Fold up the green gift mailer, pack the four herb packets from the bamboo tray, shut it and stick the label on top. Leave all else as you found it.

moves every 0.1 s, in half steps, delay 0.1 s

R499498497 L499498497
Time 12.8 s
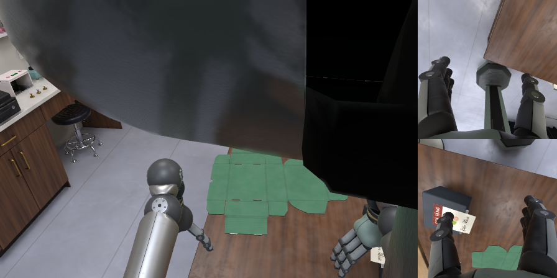C532 R583673369501600499400501495126t500425645i523574647m500574647r477574647e571645286 L468664381500600500600500505126t500576645i523426647m500426647r477426647e453637297

B501502499
B502507496
B504515493
B506523489
B509530486
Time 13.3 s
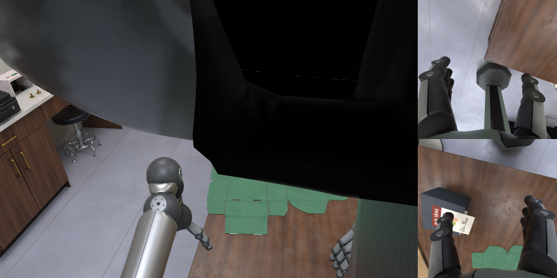C532 R580673369500600499400500497126t500425645i523574647m500574647r477574647e566645286 L466664383500600500600500503126t500576645i523426647m500426647r477426647e448637300

B511537483
B513543480
B515548476
B517553474
B517557472
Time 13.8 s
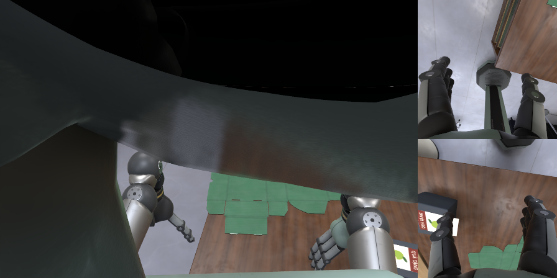C532 R566673370500600499400500505126t500425645i523574647m500574647r477574647e545645288 L453664393500600500600500495126t500576645i523426647m500426647r477426647e429637311

B518561470
B520564469
B521567468
B521566468
B521566468
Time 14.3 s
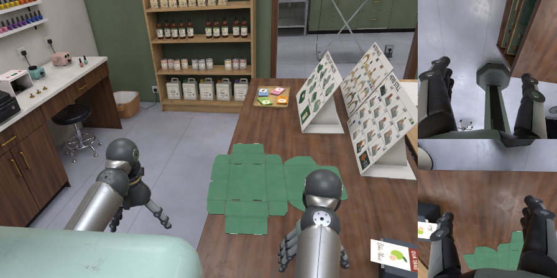C532 R545673372501600499401501517126t500425645i523574647m500574647r477574647e516645293 L436664409500600500599500483126t500576645i523426647m500426647r477426647e403637330

B521568467
B520566468
B520563469
B519560471
B517557473
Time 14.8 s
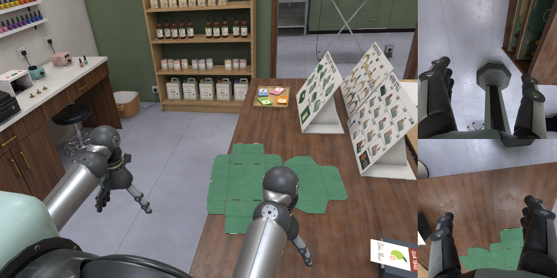C532 R525673378501600499404501529126t500425645i523574647m500574647r477574647e487645303 L421664427500600500596500471126t500576645i523426647m500426647r477426647e379637353

B516553474
B515547476
B513542480
B510535483
B508528486
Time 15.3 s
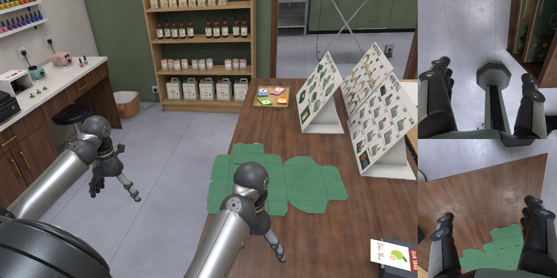C532 R512673383500600499407501537126t500425645i523574647m500574647r477574647e467645311 L413665441500600500593500463126t500576645i523426647m500426647r477426647e364637370

B506522490
B504515493
B502507496
B501503498
B502504496
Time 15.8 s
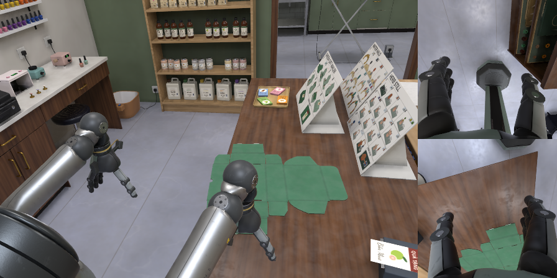C532 R509673384500600499408501539126t500425645i523574647m500574647r477574647e462645314 L411664445500600500592500461126t500576645i523426647m500426647r477426647e360637376

B505508492
B507513488
B509518485
B511522481
B514525477
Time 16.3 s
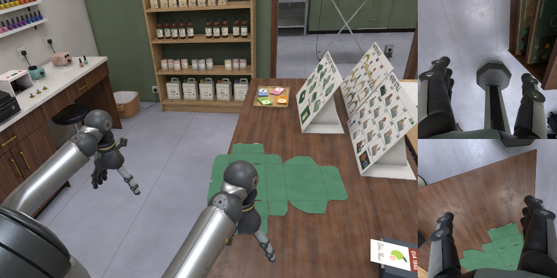C532 R508673385500600499410501543126t500425645i523574647m500574647r477574647e457645317 L413664450500600500590500456126t500576645i523426647m500426647r477426647e359637384

B516529474
B517533471
B519536467
B522540463
B524543461
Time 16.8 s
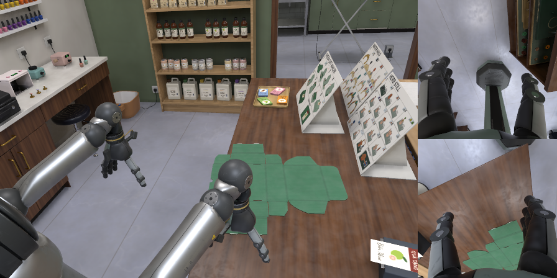C532 R504673386500600499416500554126t500425645i523574647m500574647r477574647e446645325 L418664462500600500584500446126t500576645i523426647m500426647r477426647e357637403

B526547458
B527549455
B529551453
B530553451
B532556448
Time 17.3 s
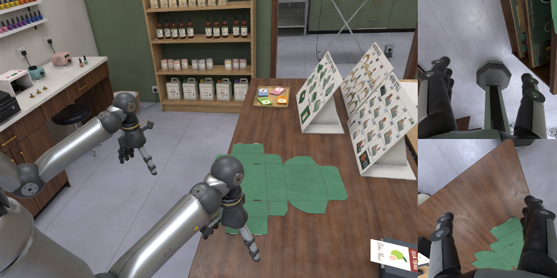C532 R500673390500600499426500568126t500425645i523574647m500574647r477574647e432645340 L429664480500600500573500432126t500576645i523426647m500426647r477426647e358637432

B532557448
B534560445
B535561444
B536562443
B536562442
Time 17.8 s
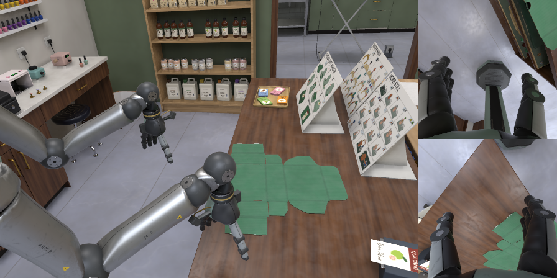C532 R496673395500600499442501582126t500425645i523574647m500574647r477574647e419645360 L445664499500600500558500418126t500576645i523426647m500426647r477426647e366637466

B537564440
B537564441
B537565441
B537565441
B537565440
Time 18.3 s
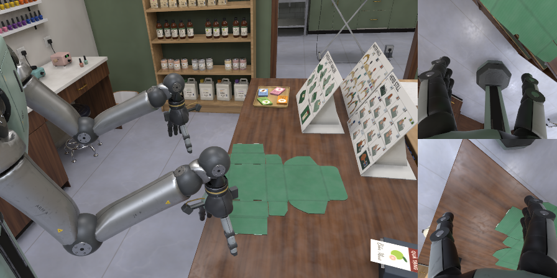C532 R493673402500600499462501593126t500425645i523574647m500574647r477574647e410645385 L466664514500600500538500407126t500576645i523426647m500426647r477426647e382637500

B537563441
B536562443
B535562443
B534560445
B534559446
